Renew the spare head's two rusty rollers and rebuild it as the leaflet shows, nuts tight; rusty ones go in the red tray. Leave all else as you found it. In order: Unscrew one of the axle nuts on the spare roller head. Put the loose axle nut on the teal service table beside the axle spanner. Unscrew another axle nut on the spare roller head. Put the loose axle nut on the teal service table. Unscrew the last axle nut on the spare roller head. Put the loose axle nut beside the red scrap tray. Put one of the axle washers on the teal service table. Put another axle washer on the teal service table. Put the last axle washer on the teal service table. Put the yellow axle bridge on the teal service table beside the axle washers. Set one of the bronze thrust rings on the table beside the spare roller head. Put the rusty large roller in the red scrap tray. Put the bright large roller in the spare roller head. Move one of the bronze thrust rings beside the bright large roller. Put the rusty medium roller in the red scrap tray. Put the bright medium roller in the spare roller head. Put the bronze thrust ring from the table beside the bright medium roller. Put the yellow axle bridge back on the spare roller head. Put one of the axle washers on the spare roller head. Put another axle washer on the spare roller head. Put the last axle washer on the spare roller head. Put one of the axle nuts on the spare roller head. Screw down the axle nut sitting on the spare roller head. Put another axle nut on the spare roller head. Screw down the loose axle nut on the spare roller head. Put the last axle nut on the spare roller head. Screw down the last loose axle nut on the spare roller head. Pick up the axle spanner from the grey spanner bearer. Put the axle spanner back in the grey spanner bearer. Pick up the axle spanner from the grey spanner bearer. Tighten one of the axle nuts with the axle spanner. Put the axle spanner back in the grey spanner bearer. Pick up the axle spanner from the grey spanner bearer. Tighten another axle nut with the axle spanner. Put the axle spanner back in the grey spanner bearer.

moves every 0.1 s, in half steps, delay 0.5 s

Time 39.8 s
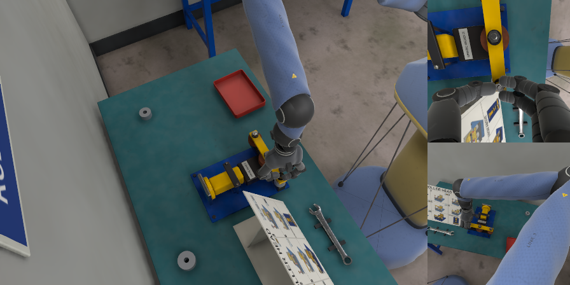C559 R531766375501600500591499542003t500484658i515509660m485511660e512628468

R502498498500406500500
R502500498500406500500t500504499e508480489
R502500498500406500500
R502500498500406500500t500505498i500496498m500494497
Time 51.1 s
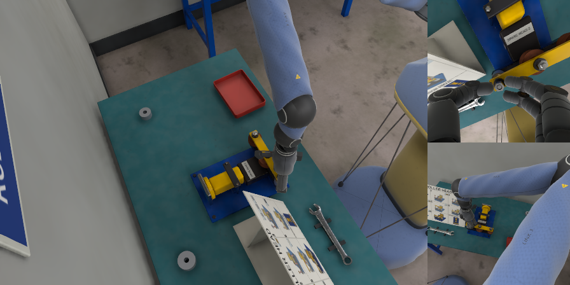C559 R531765374500600500530500596018t500479658i515519661m485519660e513624466

R504498501502592500500e494522509
R502498500500592502500
R504498501500592502500e494520511
R504498499500590500500
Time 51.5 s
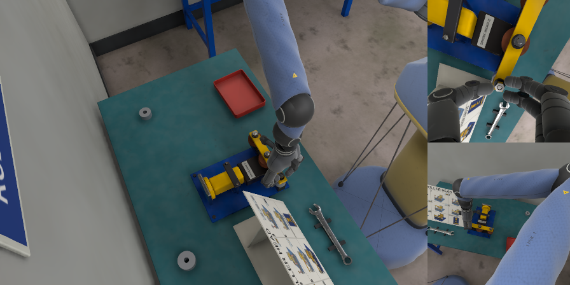C559 R530765375501600500585500553018t500479658i515519661m485519660e512628468

R504498499500590498500e494522509
R504498501500592500500
R504496499500592500500e496518510
R504498499500592500500
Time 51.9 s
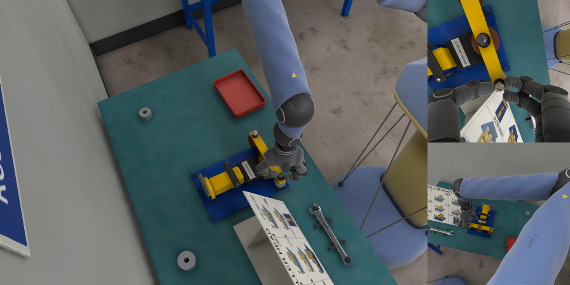C559 R531765375500600500599500485018t500479658i515519661m485519660e511632470

R504498499500592500500
R504498499500590500500e497518506
R504498499500590500500
R505498497500586500500t500505500i500495499m500496500
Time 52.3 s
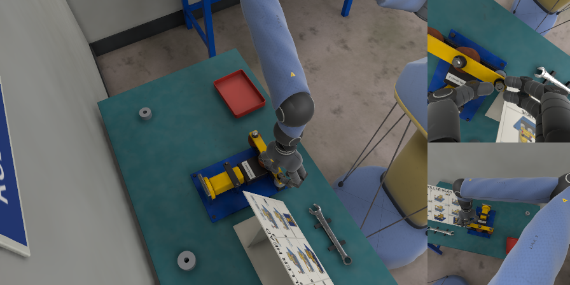C559 R531765375500600499566500425018t500479658i515519661m485519660e510636472

R504498499500554500500t500506500i500494499m500495500
R502498498500520500500m500495500
R502498498500506500500t500504500i500495500m500495500
R502498498500504500500t500498500i500495500m500495500e502494500
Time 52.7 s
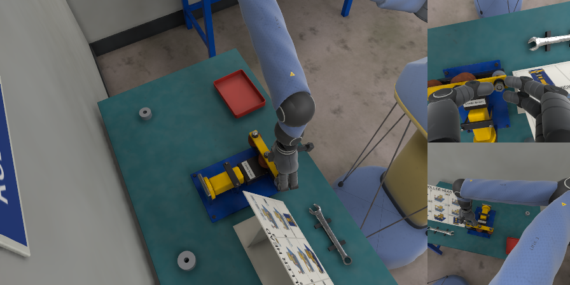C559 R531765375500600500501500400018t500479658i515519661m485519660e509640473

R502498498502504500500m500495500e500496498
R503498496502496500500i500495500m500495500
R502498498500462500500t500501500i500499500m500499500
R504498501500426500500t500505499i500499499m500498499e501492504
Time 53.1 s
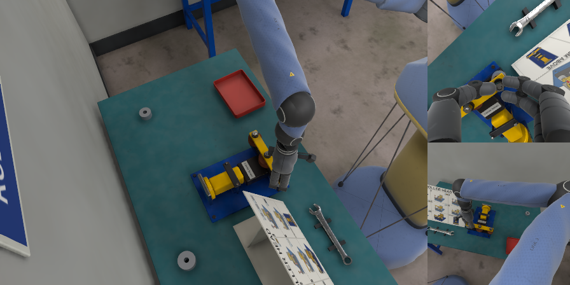C559 R531765375500600499467499405008t500484659i515514660m485514660e508642473

R504498503500410500500t500505498
R502498500500408500500t500505498i500497498m500497498e504486501
R502498498500408500500i500496498m500496498
R502498498500408500500t500505498i500495497m500495497e502488498
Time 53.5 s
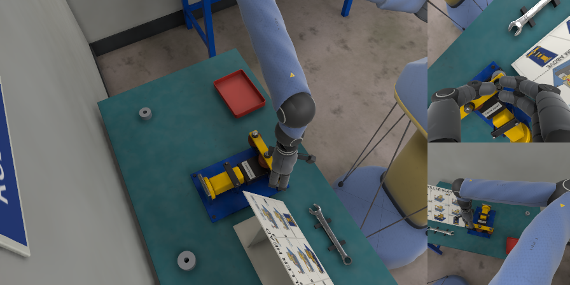C559 R531765375500600500471500404005t500482659i515509660m485509660e508641472

R502498498500408500500
R502498498500408502500t500506497i500494497m500494497e505484497
R502498498500408502500
R502498498500408500500e505484497
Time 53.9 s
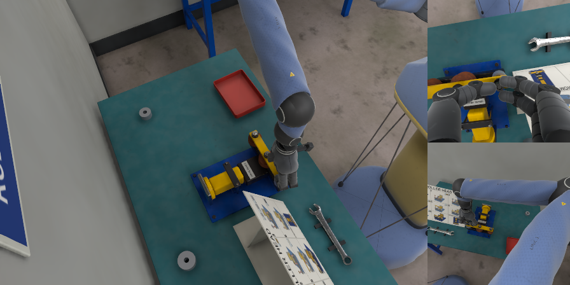C559 R531765375500600500537500407004t500484658i515510660m485511660e509637472

R500498498500408500500t500507497i500494497m500494497
R500498498500410500500e503488494
R502498498500410500500
R502498498500408500500e505482493
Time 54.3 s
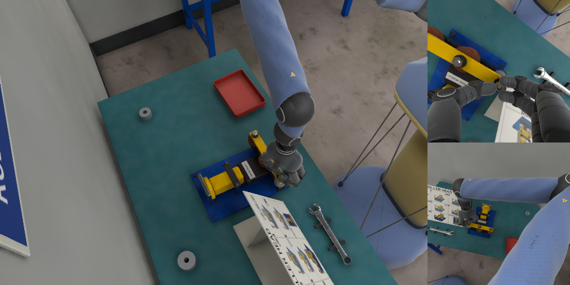C559 R531765375500600500589500454004t500484658i515510660m485510660e510633470

R502498498500408502500
R502498498500408502500
R502498498500408500500e506484491
R502498498500408500500t500507496i500493496m500493496
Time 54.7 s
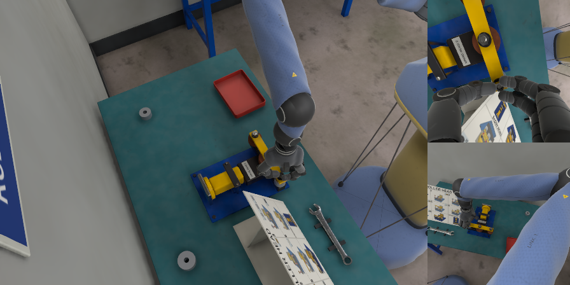C559 R531765375501600500598499522003t500484659i515510660m485510660e511629469

R502498498500408500500e508482491
R504500499500410500500
R504498499500408500500
R504498499500408500500e506482491
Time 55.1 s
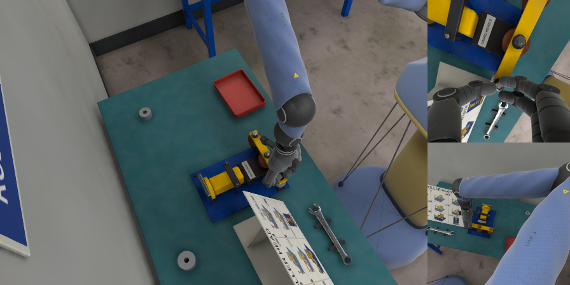C559 R531765374500600500559500581003t500484659i515510660m485510660e513625466

R504498499500408500500
R504498499500408500500e508482491
R504498501500408500500
R504498501500408500500e508482491
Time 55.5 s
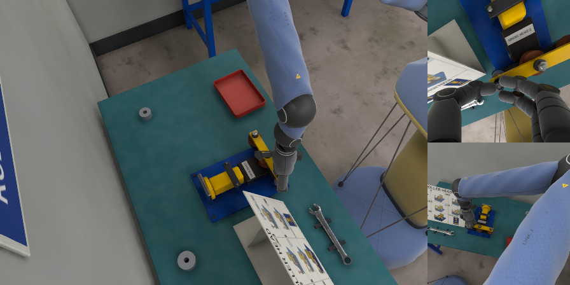C559 R531765374500600500493500600003t500484659i515510660m485510660e514620464

R504498501500408500500
R506498501500408500500e508482491
R504498501500410500500
R504498501500416500500t500506497i500495497m500495497e507484493
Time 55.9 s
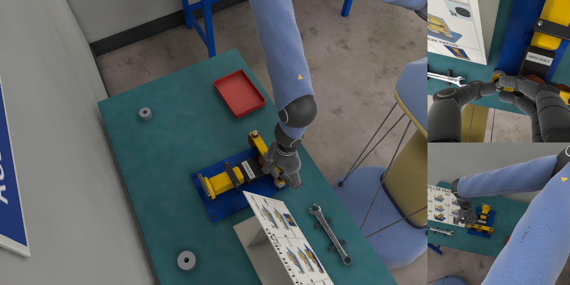C559 R531765374500600500429500571003t500484659i515510660m485510660e517615461

R504498501500446500500t500502499i500498499m500498499
R504500501500478500500t500499500i500501500m500501500
R504500501500494500500t500497500i500502500m500502500
R504500499500498500500t500496500i500504500m500504500
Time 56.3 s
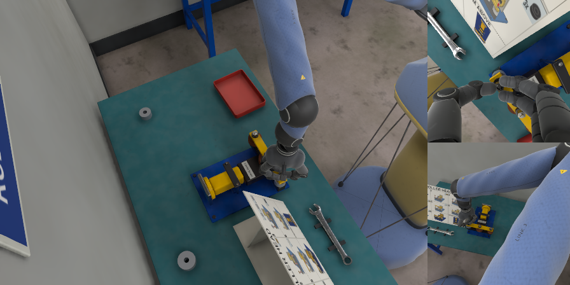C559 R531765374500600500400500508003t500484659i515510660m485510660e519611458

R502498498500498500500t500495500i500505500m500505500
Ri500508500m500509500
Ri500506500m500506500
hold
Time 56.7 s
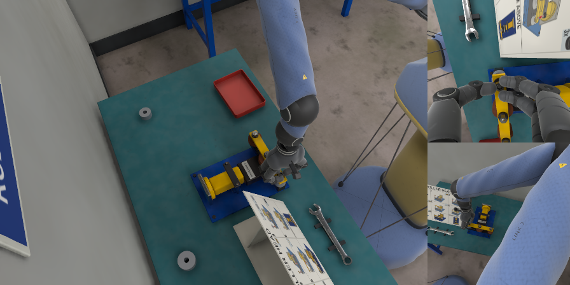C559 R532765375499600500403500474004t500484658i515511660m485511660e520609458

R502498498500506500500t500501500i500501500
R502500498500538500500
R502500498500572500500e490520510
R503500496500588500500
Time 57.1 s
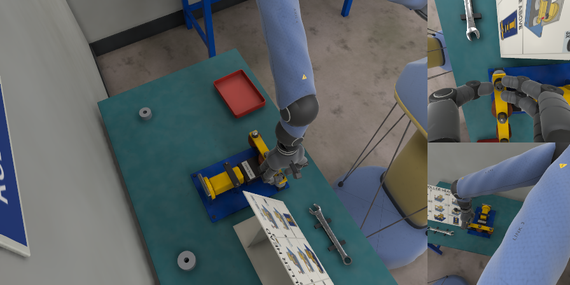C559 R532765375500600500404500473016t500479659i515517660m485517660e520609458

R503498496500590500500
R502500498500588500500e490524512
R500500498500588500500
R501498496500588500500
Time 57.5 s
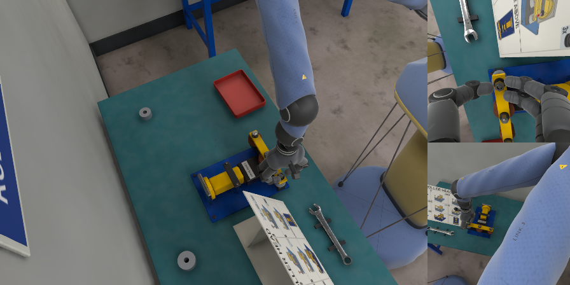C559 R532765375500600500400500493017t500480658i515519660m485519660e518611459

R502500498502588500500e490524510
R500500498502588500500
R500500498500588502500
R500500500500588502500e492520513
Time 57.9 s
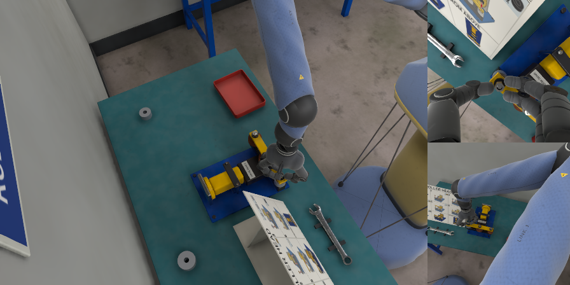C559 R531766374500600500418500558017t500480658i515519660m485519660e516616461

R502500500500584500500t500504500i500495500m500496500
R502498498500552500500t500505500m500495500
R502498498500520500500i500495500m500495500
R504498499500506500500t500499500i500494500m500495500
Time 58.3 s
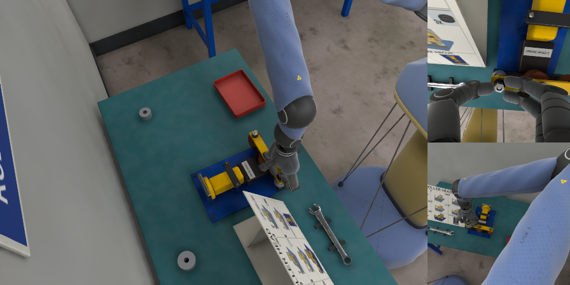C559 R531766374500600500473500596017t500480658i515519660m485519660e514621464

R504498499500504500500i500495500m500499500
R502498498502504500500i500495500
R502498498t500500499i500499499m500499499
R502498498500504500500t500504498i500498498m500496498
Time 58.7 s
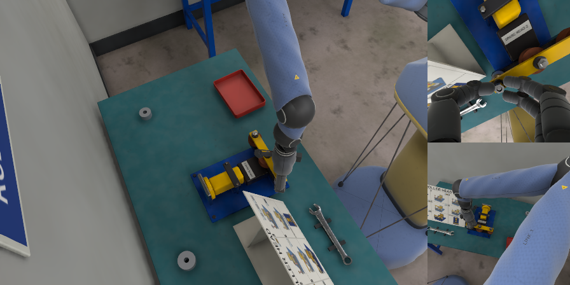C559 R531766374500600500522500598010t500483659i515515660m485516660e513623465

R504498499500500500500t500505498i500498498m500495498
R504496499500472500500
R504496499500442500500i500497499e505486495
R504498499500430500500t500504498i500497498
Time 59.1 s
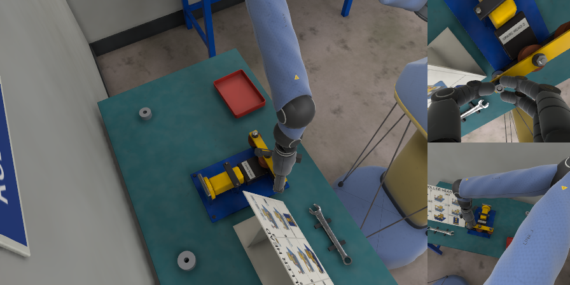C559 R531766374500600500525500597008t500481659i515510661m485514660e513624465

R504496499500428500500t500505497i500496498m500496498
R502496498500420500500t500506497e505486497
R504496501498412500500t500506497i500495498m500495498
R504494501500410500500e507480493
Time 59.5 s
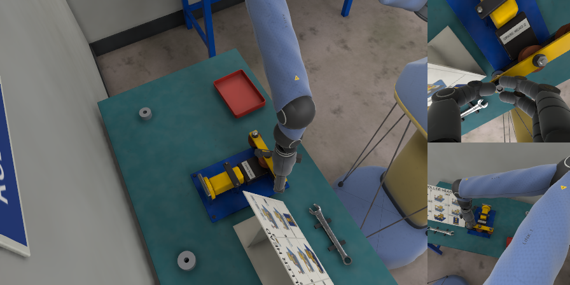C559 R531766374500600500512500599005t500484658i515510659m485512659e514622464

R504494501500410502500t500507497i500494497m500494497
R504492499500412500500i500494497m500494497e510478492
R504492501500414500500e511478494
R504490501500420500500e509480495
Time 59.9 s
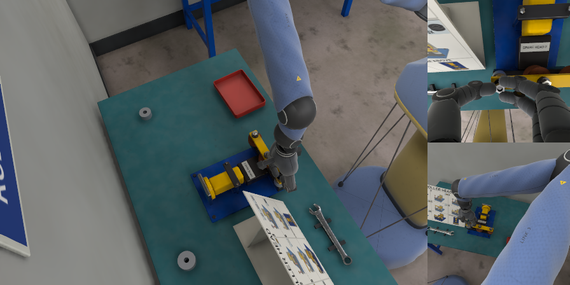C559 R531766374500600500454500589003t500485657i515509659m485511659e515618462

R504488501500434500500e509482497
R502486498500462500500
R502484498
hold
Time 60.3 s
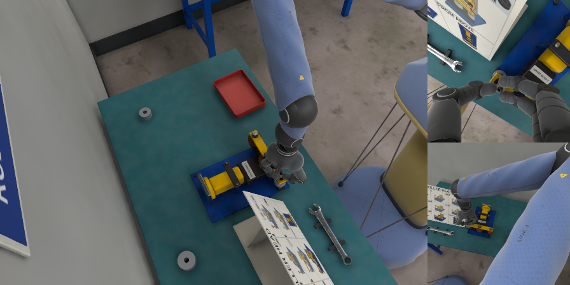C559 R531765374500600500408500539002t500485657i515509659m485511659e518613460

hold
R502498498500500500500
hold
R506496499
